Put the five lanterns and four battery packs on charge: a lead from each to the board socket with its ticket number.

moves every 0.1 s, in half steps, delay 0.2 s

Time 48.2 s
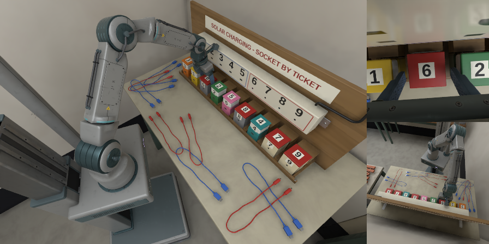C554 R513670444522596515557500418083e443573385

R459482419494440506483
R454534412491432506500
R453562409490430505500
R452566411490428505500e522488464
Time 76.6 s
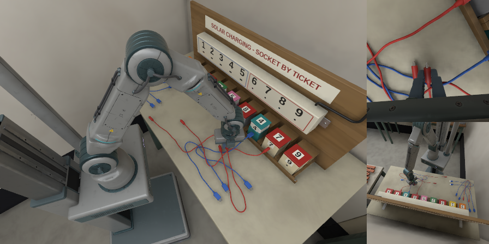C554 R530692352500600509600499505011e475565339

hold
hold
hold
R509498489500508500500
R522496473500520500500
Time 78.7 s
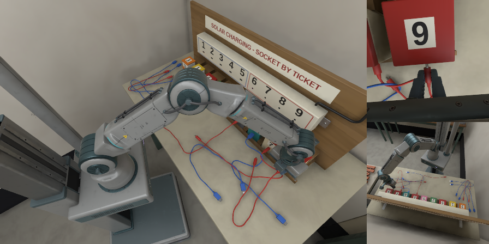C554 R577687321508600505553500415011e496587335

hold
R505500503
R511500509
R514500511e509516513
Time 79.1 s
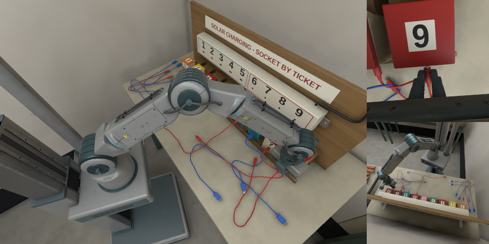C554 R577687321509600505553500415011e496588335

R515500510e507516511
R517500511
R517500511
R517500511
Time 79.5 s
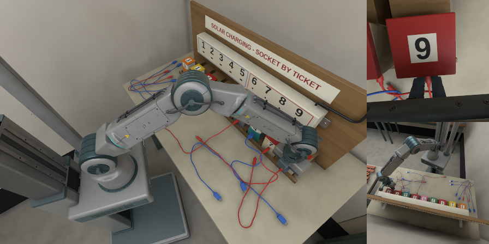C554 R580688323508600505553500416011e498590337

R516500512
hold
R512500510
hold
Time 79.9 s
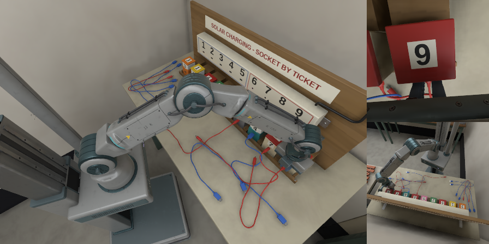C554 R582688324507600504553500415011e499593337

hold
R504500505
R499500502
R497498501
R499498502500498500512
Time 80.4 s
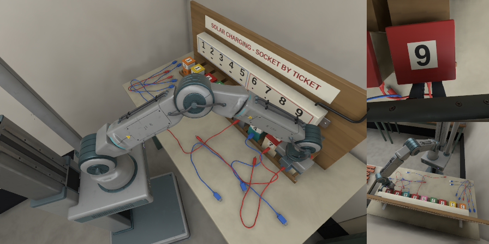C554 R582688324508600504553500415011e499593337

R500498500500500500500
hold
hold
R501498498
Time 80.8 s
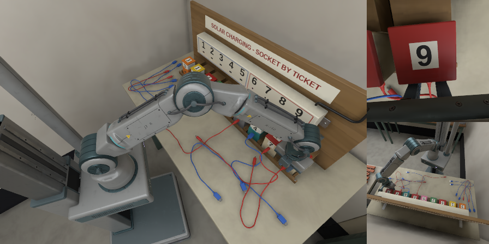C554 R582687325508600504554499416023e499592337

R498484496
R490468494500498500500
R465456485500494500500
R439458485500486500500
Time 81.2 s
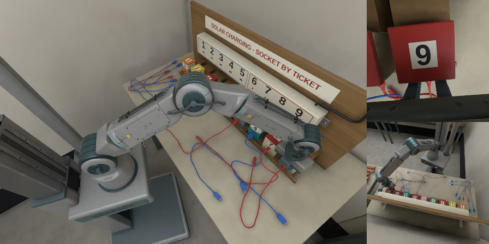C554 R582686324508600505553499415023e498591337

R422472512500462500500
R419492546500438500485
R423508562499430502500
R433516557499438502500
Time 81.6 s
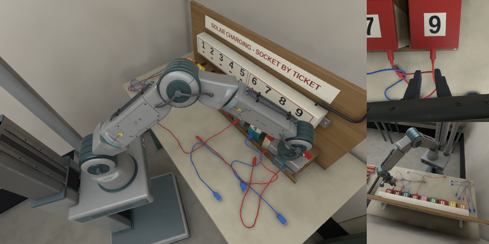C554 R573679322509599505560499420023e490579336

R458526540500460500500
R484532521502482501500
R497524508
hold
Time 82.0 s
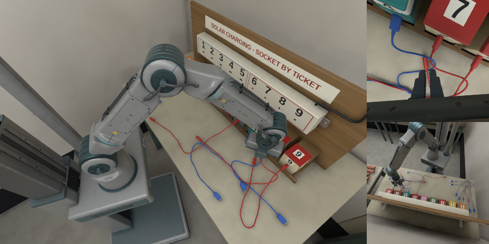C554 R557681334506600508590498457007e483571337

R500498500500500500500
hold
R498500499
R493502493507496497500
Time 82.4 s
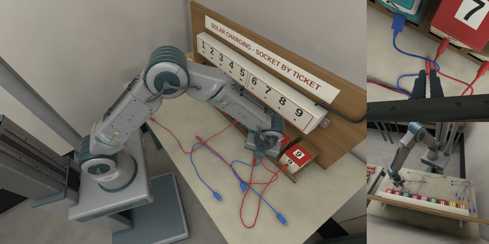C554 R557684335504600508591499460007e485573337

R486508489510494495500e496490476
R489526491509494496500e506502483
R497542501
R501546506
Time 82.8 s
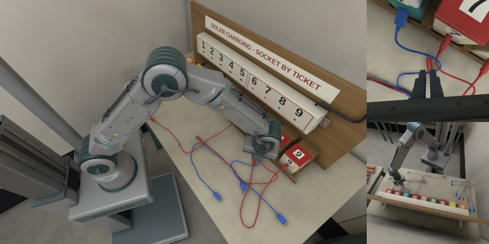C554 R556685334506599512592499462007e484572334

R502536504501500498515
R506518502
R512506500500500500500
hold
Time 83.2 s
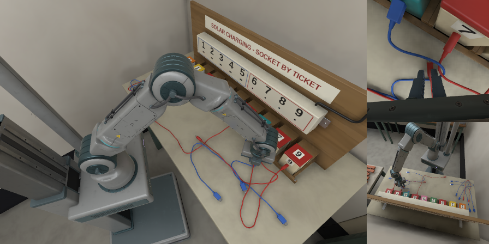C554 R556694334507599515593499463022e488575333

R504502500
R502508501
R501514503
R501514503
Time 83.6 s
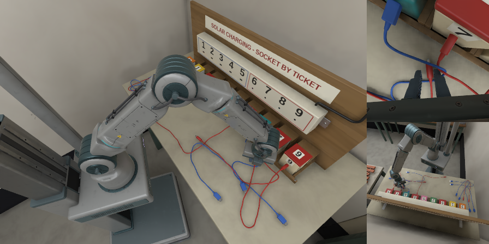C554 R557695335507599514593499463021e489577333

R502508501
hold
hold
R500502500500500500478
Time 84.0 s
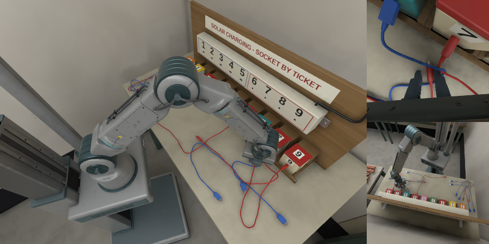C554 R557697335507599514593499463021e490578333

hold
hold
R500502500
R499500497
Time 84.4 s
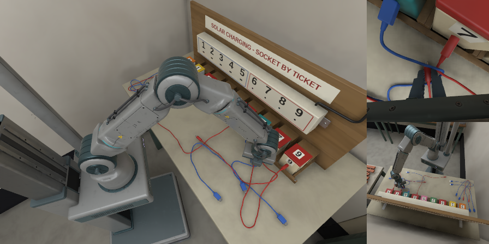C554 R557697335507599514593499463011e490578333

R496490491
R492480483
R491472477
R492474479
R492482486
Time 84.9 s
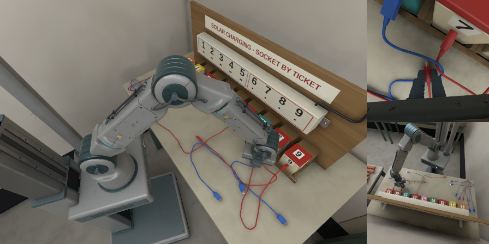C554 R556694333507599514593499463011e489576332

R495492492
hold
R501500498500502500500
hold
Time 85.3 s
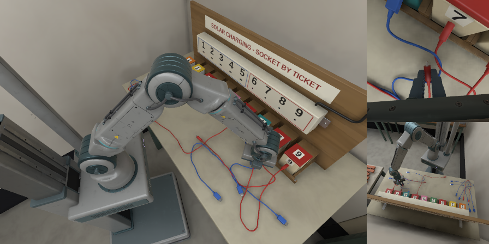C554 R555691330507599514593499463011e487573330

hold
R493488496500504500500
R485474493500510500500
R491448499500522500500
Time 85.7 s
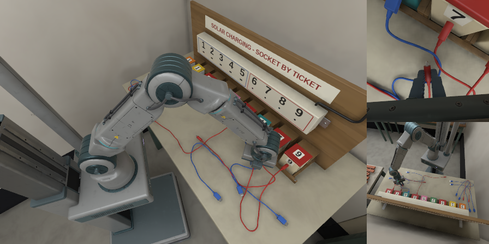C554 R555691330507599514592499462011e487573330

R506428509500532500500
R531418526500534500500
R549418538500534500500
R559422545499534502500
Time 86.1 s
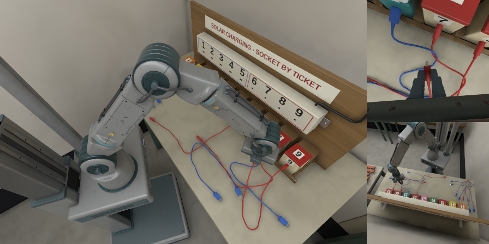C554 R555679330510599513584499446011e481568332

R559422545500534500500e503512540
R559422545500534500500
R559424545500532500500
R553444540500526500500
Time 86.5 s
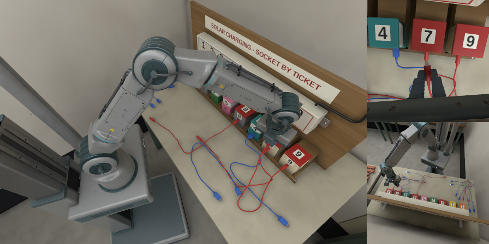C554 R567662340512599511568499427011e479568339

R547464534501516498500
R536484525501508498500
R527498517
R515502510
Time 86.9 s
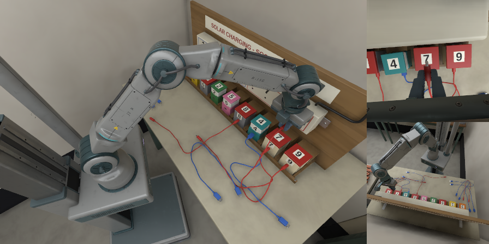C554 R578651348514599509556499417011e483573345

R508500505
hold
hold
hold
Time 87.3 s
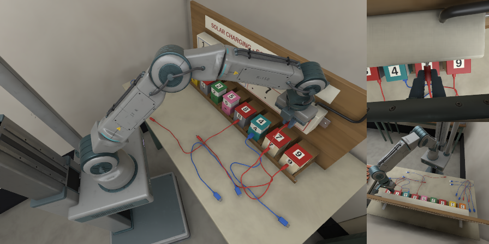C554 R581651350514599509555499416011e486577345

hold
R505502503
R511502505
R515502507
R514500509
R512500510
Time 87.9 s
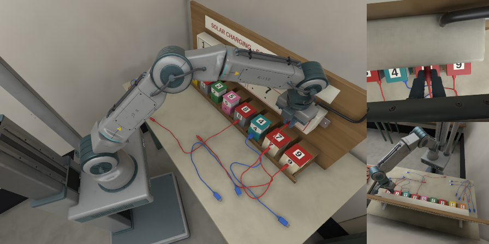C554 R582651350514599509555499417011e487578345

R514500511
R519502514
R520504513
hold
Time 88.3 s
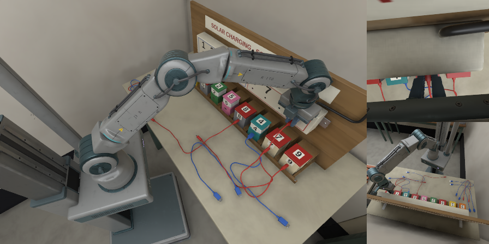C554 R584651352513599508555500417011e489581345

R514502509
hold
hold
R504500505
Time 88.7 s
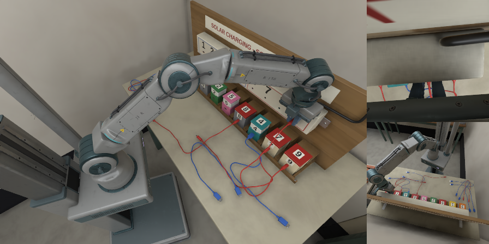C554 R585651352513599508555500417011e490583345

R497500501
R498498499
R500498500501500498512
hold
hold
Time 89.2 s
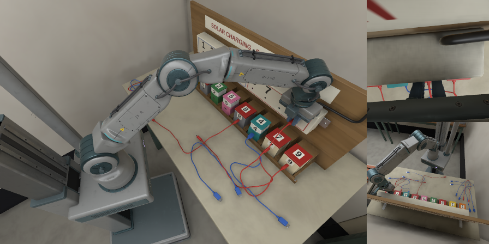C554 R585651352514599508555499416011e489581346

hold
R498498499
R497484498
R490470494
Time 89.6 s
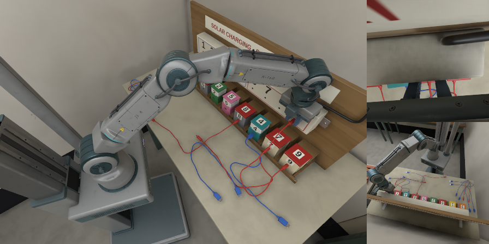C554 R585651353514599509555499417023e489581346

R467460481500498500500
R437462477500492500500
R409486497499478502500
R391516523499464502504e423434506
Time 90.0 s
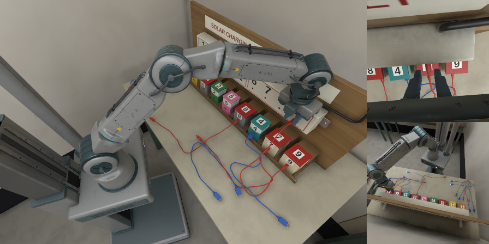C554 R580645350514599509556499417023e486577345

R384534538499456502500
R382536541499454502500
R382536541498454503500
R383538542498454503500
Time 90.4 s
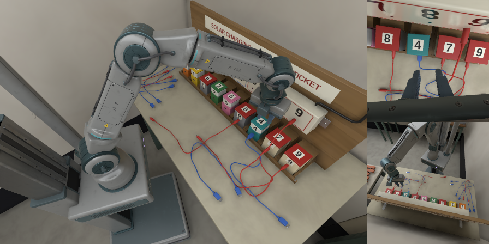C554 R560647354512599511573499432027e470562344

R383538542499454502500
R382536541499454502500
R382536541497454501500
R383536542497454501500
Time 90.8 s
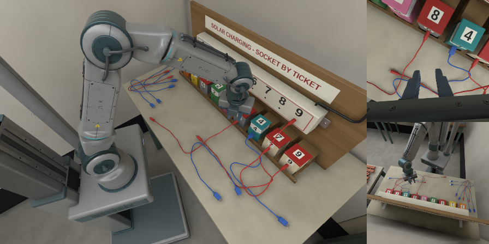C554 R532656364506599513593499464027e456553342

R383536542497454501500
R383536542499454502500
R383536542499454502500
R383536542497454501500
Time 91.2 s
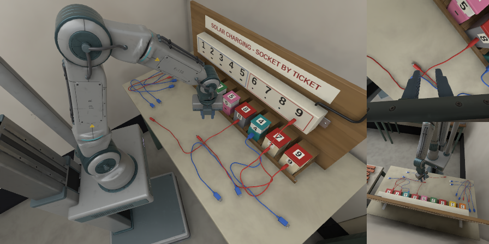C554 R507664374502599513600498498027e446549340

R383536542497454501500
R383536542499454502500
R385536541499456502500
R383536542498456499500e477502528
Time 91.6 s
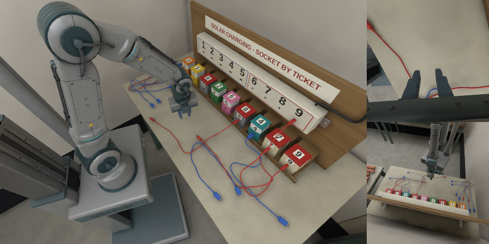C554 R482672383498599511595499531027e439547340

R382538541498454499500e478506536
R385538541500454500500e482508540
R394540537499458502500e489512547
R408540534500464500500
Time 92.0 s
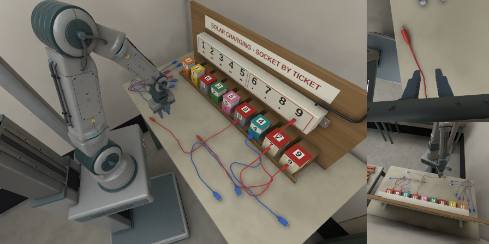C554 R457680393495600508579499561027e434547346

R440540524500478500500
R471536512
R492522505
R499508502500500500500
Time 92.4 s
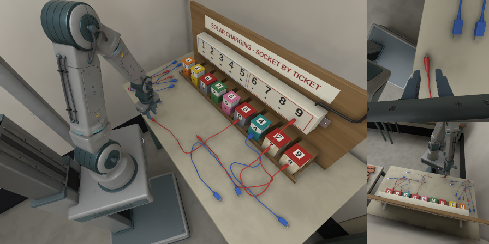C554 R441688399494600506564499577027e433551357

R501500498
hold
hold
hold
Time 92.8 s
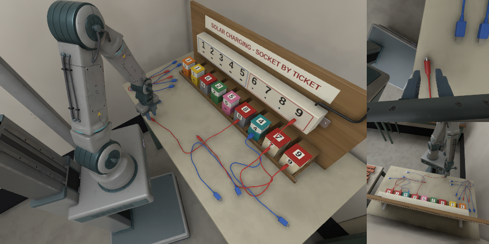C554 R440691399494600506564499577027e433552360

R499512502
R498526503
R496532502
R496530502502498501500
R497520501
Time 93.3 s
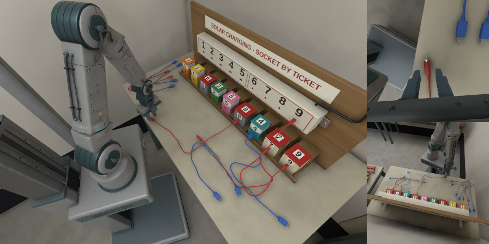C554 R440692399494600506564499577027e435554362

R500510500500500500473
R500504500
hold
hold
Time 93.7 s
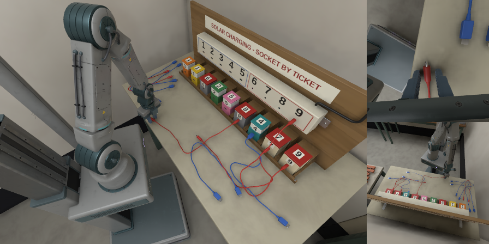C554 R439698400493600507563499577025e437557366

R500498500
R503484499
R510468495500504500500
R539458487500516500500
R570458478500530500500
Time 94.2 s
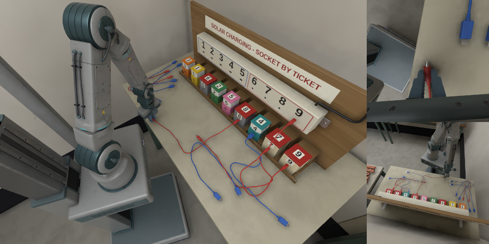C554 R440697400494600507563499577011e437556365

R593460473500538500500
R602464470500542500500
R605466469500544500500
R606468467498546499500
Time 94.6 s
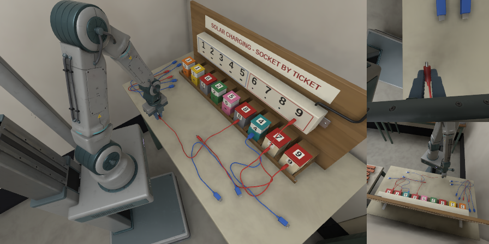C554 R453688396495600508577499564011e438551355

R605466469498546499500
R605466469500544500500
R605468469500544500500e514502492
R605468469500544500500
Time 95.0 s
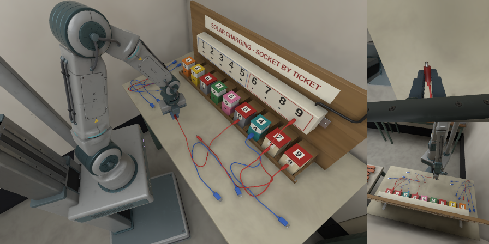C554 R475681389497600509594499535011e441550348

R604466471498544499500
R605466469498544499500
R605468469500544500500
R605468469500546500500
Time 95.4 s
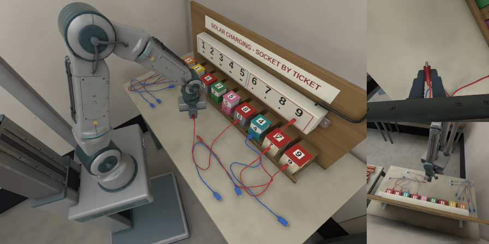C554 R497673382500600510600500503011e445550346

R605466469501546498500
R605466469499544497500
R605466469498544499500
R605468469500544500500
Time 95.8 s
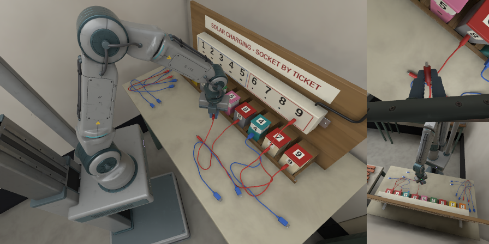C554 R520666375503600509595500470011e452553347

R604468471500544500500
R604466471501544498500e550536518
R604466471501544498500
R603468472500542500500
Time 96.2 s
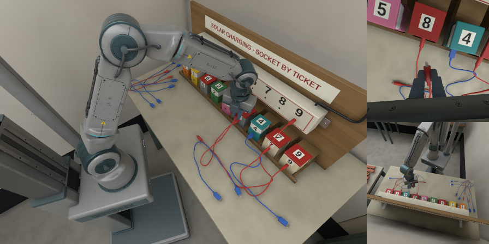C554 R542659368506600507581500441011e462559349

R590476481500534500500
R574486495498524499500
R550492508499512497500
R532498513501504498500
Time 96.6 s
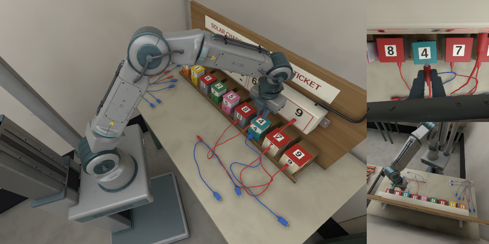C554 R563652363507600506560500420011e475569352

R517500511
R508502505
hold
hold
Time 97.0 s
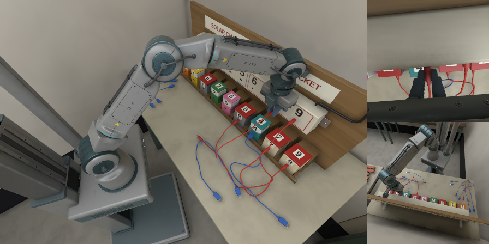C554 R571652364508600505555500416011e481575353

hold
R505500503
R510502506
R512502507
R512500507
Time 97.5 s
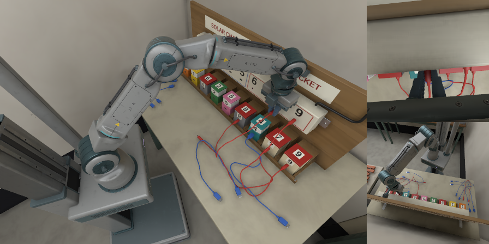C554 R572652365508600505555500417011e481575353

R514498509
R515500510
R519502512
R519502512
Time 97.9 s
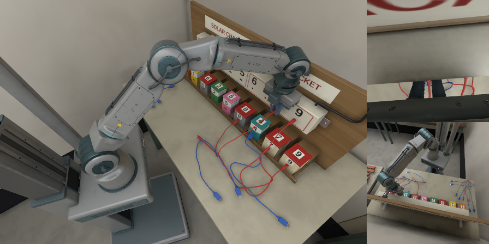C554 R574652366508600505555500417011e483578353

hold
R512502507
hold
hold
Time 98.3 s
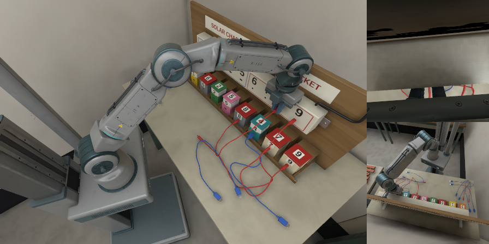C554 R575652367507600505555500417011e485580353

R505500503
R498500499
R498498499
R500498500501500498512
R500498500500500500500
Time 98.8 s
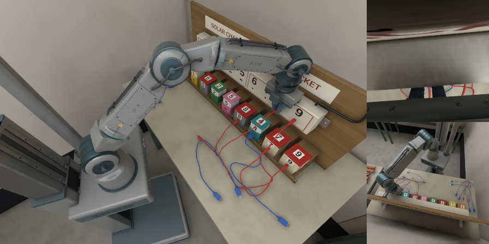C554 R575652367508600505555500417011e484579353

hold
hold
R500498500
R498486499
R492472495
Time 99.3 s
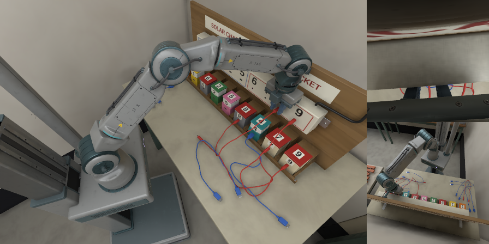C554 R575652367508600505555500417023e484579353

R471460482500498500500
R449460472500492500500
R427486477500470500500e439438488
R414518491500446500485
